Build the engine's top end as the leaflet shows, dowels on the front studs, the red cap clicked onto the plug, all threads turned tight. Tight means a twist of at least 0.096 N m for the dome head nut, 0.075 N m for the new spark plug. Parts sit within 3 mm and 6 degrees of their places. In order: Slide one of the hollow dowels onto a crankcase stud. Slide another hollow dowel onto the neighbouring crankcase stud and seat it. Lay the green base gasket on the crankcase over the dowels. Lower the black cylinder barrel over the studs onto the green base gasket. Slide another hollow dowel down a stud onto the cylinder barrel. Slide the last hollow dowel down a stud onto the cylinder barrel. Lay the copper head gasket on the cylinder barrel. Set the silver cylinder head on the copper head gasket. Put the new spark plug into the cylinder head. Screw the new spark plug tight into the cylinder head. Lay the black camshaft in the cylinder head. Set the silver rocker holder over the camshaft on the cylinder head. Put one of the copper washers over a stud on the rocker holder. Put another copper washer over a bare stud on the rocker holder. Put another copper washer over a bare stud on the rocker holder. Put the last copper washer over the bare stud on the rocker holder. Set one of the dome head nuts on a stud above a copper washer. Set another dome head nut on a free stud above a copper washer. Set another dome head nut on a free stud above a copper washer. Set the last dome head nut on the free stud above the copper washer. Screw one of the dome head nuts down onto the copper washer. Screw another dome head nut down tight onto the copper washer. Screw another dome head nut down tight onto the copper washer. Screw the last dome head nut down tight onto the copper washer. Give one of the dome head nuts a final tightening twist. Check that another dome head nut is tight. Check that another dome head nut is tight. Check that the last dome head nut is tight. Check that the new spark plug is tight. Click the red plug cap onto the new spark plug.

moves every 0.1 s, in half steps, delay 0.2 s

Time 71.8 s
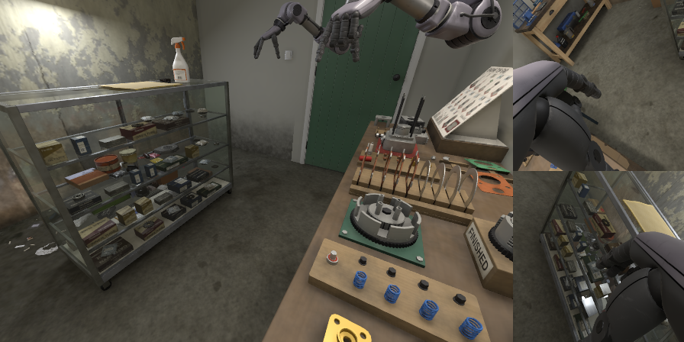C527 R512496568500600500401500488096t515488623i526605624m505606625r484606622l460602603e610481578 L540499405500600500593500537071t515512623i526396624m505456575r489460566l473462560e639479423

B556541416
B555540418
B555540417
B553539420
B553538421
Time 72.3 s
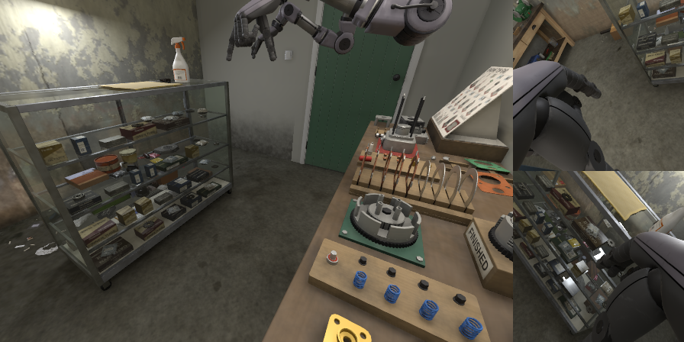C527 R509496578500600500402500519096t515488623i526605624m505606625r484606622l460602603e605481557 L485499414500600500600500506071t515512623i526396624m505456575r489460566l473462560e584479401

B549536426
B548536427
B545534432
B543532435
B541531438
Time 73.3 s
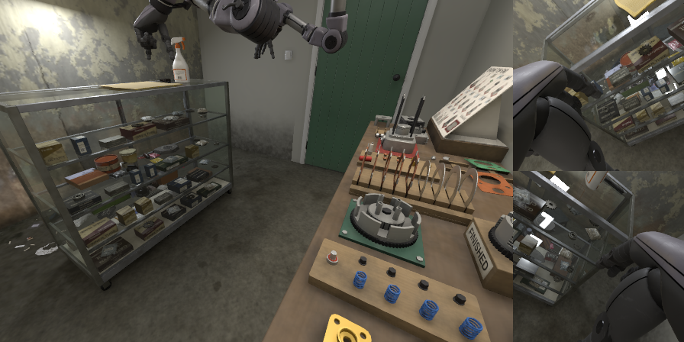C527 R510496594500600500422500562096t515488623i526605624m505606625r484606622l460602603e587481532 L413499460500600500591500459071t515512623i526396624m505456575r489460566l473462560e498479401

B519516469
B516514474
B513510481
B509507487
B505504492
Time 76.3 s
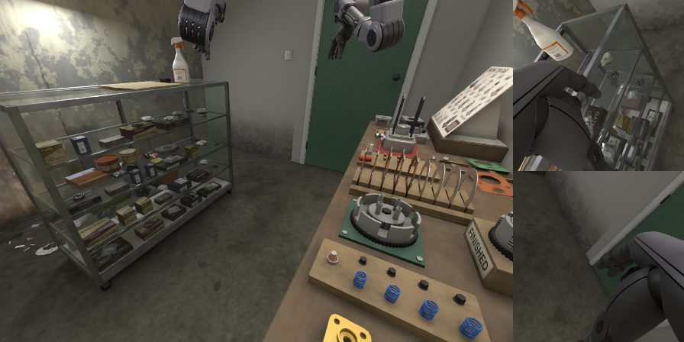C527 R609496561500600500496500600096t515488623i526605624m505606625r484606622l460602603e611481463 L444499547500600500529500404071t515512623i526396624m505456575r489460566l473462560e453479448

B488502420
B488502417
B487502417
B487501415
B487501415
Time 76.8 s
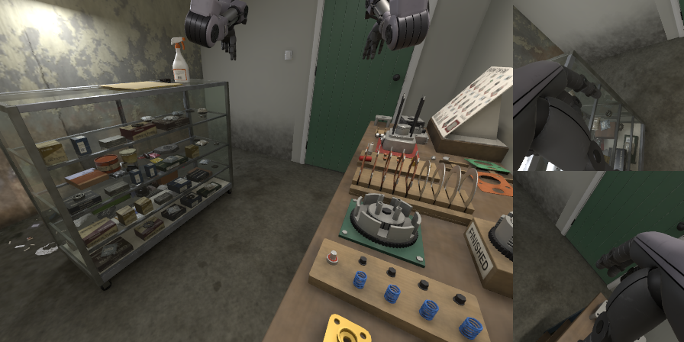C527 R637496527500600500526500596096t515488623i526605624m505606625r484606622l460602603e609481433 L476499564500600500499500400071t515512623i526396624m505456575r489460566l473462560e455479466

B487501415
B487502415
B487502414
B486502411
B486501412
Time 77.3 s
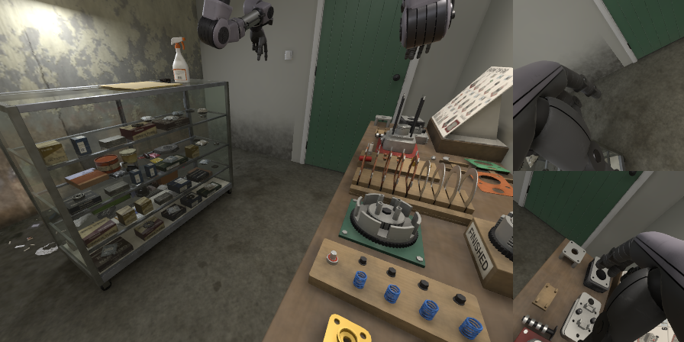C527 R655496483500600500556500583096t515488623i526605624m505606625r484606622l460602603e599481403 L514499569500600500466500406071t515512623i526396624m505456575r489460566l473462560e463479483

B487501413
L500500500 B487502413
B487502412
B486502412
B487501414
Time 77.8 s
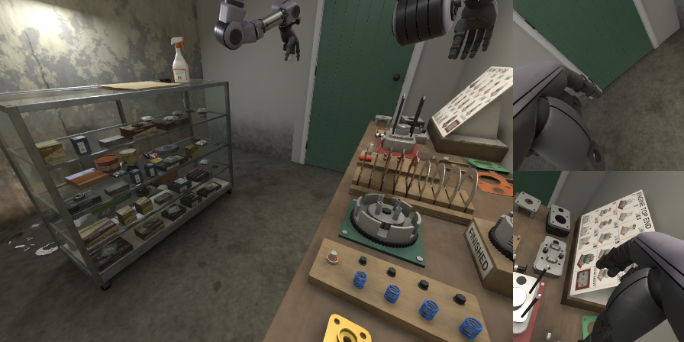C527 R658496434500600500580500560096t515488623i526605624m505606625r484606622l460602603e578481377 L552499562500600500437500422071t515512623i526396624m505456575r489460566l473462560e476479497

B487501416
B487502417
B487502419
B488502418
B488501421
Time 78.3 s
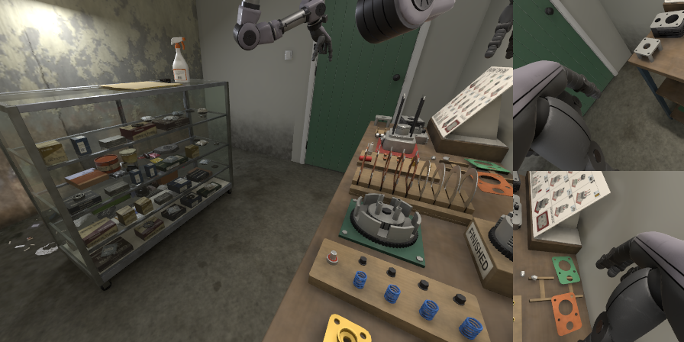C527 R645496389500600500595500532096t515488623i526605624m505606625r484606622l460602603e551481360 L585499544500600500416500446071t515512623i526396624m505456575r489460566l473462560e492479506

B488501424
B489501426
B489501427
B489501429
B490501445
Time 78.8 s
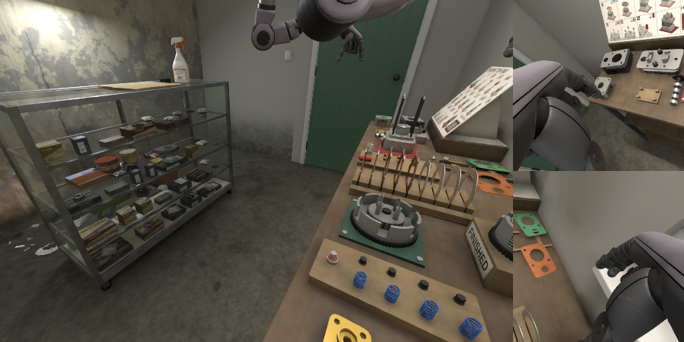C527 R624496356500600500600500506096t515488623i526605624m505606625r484606622l460602603e528481353 L607499521500600500405500470071t515512623i526396624m505456575r489460566l473462560e506479509

B490501475
B490501498
B491501502
B492500501
B492500500
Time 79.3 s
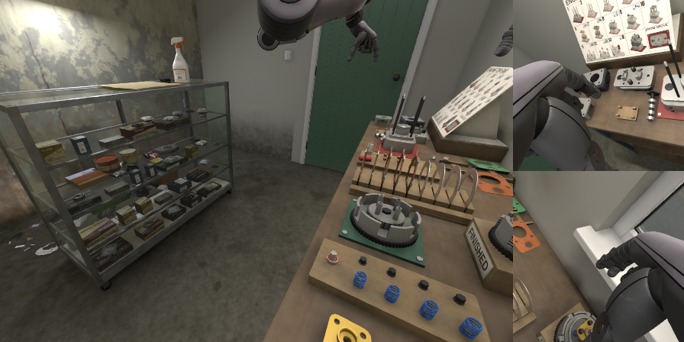C527 R608496344500600500600500493096t515488623i526605624m505606625r484606622l460602603e510481353 L611499509500600500402500482071t515512623i526396624m505456575r489460566l473462560e511479510

B492500500
B492500501
B493500500
B494500500
B495501500
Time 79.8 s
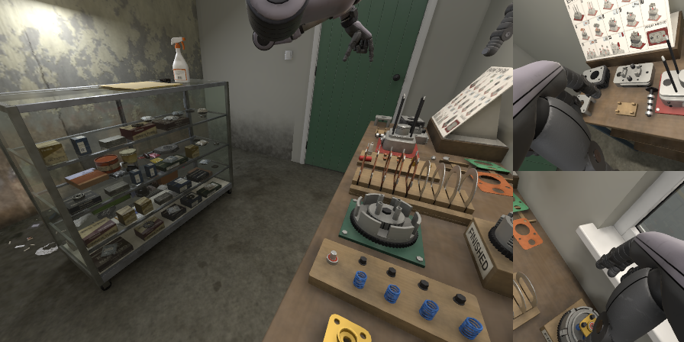C527 R604496344500600500600500493096t515488623i526605624m505606625r484606622l460602603e507481353 L608499510500600500402500482071t515512623i526396624m505456575r489460566l473462560e508479511

B495501500
B495500500
B496500500
B497500500
B498500500
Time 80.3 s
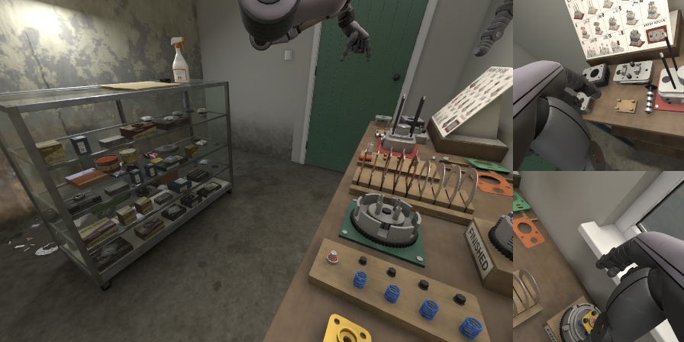C527 R601496344500600500600500493096t515488623i526605624m505606625r484606622l460602603e503481353 L605499510500600500402500482071t515512623i526396624m505456575r489460566l473462560e504479511

B498500500
hold
hold
hold
hold
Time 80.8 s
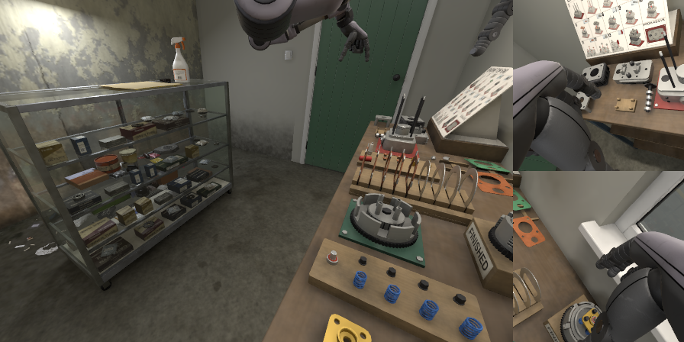C527 R600496344500600500600500493096t515488623i526605624m505606625r484606622l460602603e503481353 L604499510500600500402500482071t515512623i526396624m505456575r489460566l473462560e504479511

hold
R500504500 L500504500
R500516500e500516500 L500516500e500516500
R500532500e500534500 L500532500e501534502
R500546500e500544500 L500546500e500544500
R500550500e496542502 L500550500e497544497
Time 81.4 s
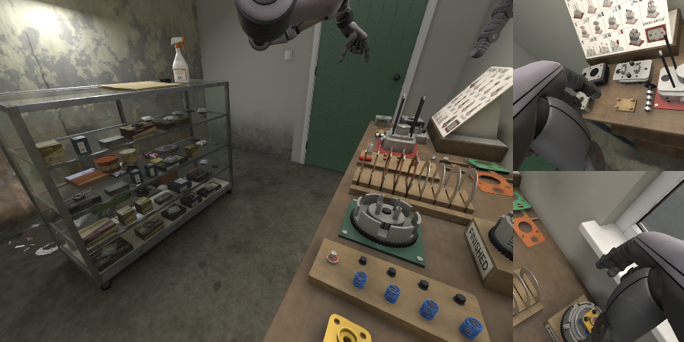C527 R600498344500600500600500493096t515488623i526605624m505606625r484606622l460602603e502482353 L604501510500600500402500482071t515512623i526396624m505456575r489460566l473462560e503480511

R500550500e496542502 L500548500e497542497
R500544500e498542501 L500544500e499542498
R500538500e502542499 L500538500e500542500
R500526500e505540496 L500528500e504540505
R500512500e505524496 Le504524505
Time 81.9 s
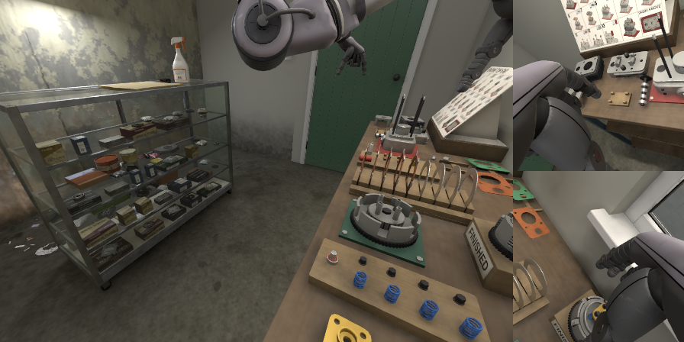C527 R600512344500600500600500493096t515488623i526605624m505606625r484606622l460602603e502496354 L604515510500600500402500482071t515512623i526396624m505456575r489460566l473462560e503494511

hold
hold
hold
hold
L497502499500498500500
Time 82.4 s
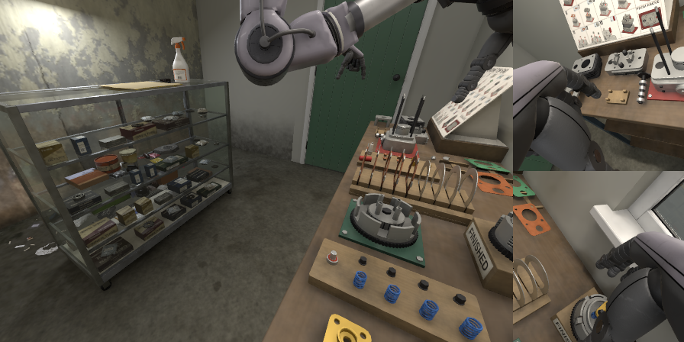C527 R600514344500600500600500493096t515488623i526605624m505606625r484606622l460602603e503499353 L604517510500600500402500482071t515512623i526396624m505456575r489460566l473462560e504497511

L494502501500494500500
L490500502500488500500
L486500502500482500500
L479500503500476500500
L476502505500470500500
